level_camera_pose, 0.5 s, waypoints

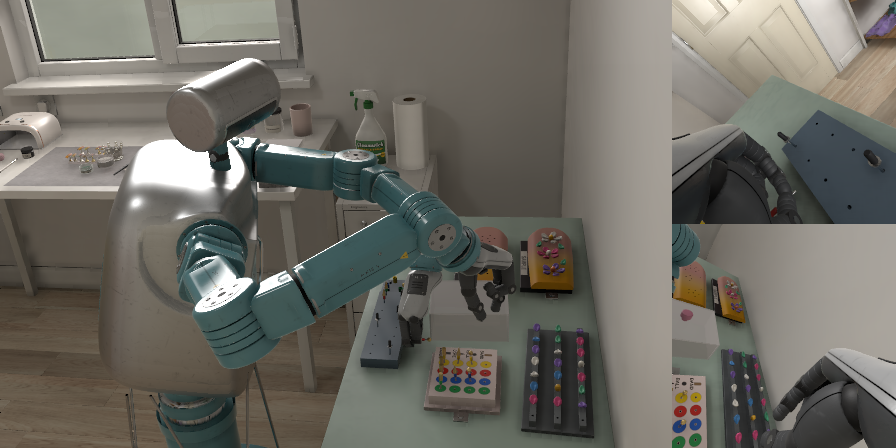R 168 664 992, 5 100 3, 84 -6 55, 5, tips 15 33 124, 16 61 126, 6 44 74. L 66 862 1192, 0 100 0, 30 0 95, 0, tips 18 -39 106, 20 -51 107, 7 -43 65. Base. Camera 879, -4 45 89, 100 9 0
R542666498505600503584494555005t500500500i500500500m500500500 L516716548500600500530500595000t500500500i500500500m500500500 B500500500

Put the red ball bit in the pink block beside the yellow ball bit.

L517705548507600497534500594000t501497498i500503499
